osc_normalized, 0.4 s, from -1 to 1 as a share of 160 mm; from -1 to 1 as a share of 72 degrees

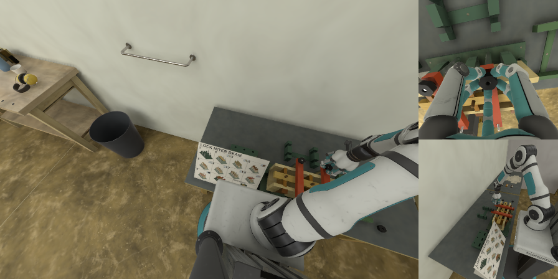R 441 -344 208, 0 1 -100, -90 -43 -1, 29, tips 0 -22 145, 21 -7 145, 13 18 145, -14 19 145, -22 -7 145. Base. Camera 7 203 950, 48 15 -86, 29 -96 0

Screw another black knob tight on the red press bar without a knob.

[-0.002, -0.003, 0.001, 0.002, 0.001, -0.610, 0.60, 0.006, -0.145, 0.085, 0.176, -0.056, 0.116, 0.135, 0.154, 0.138, -0.127, 0.163, 0.142, -0.208, -0.048, 0.152, 0.000, 0.000, 0.000]
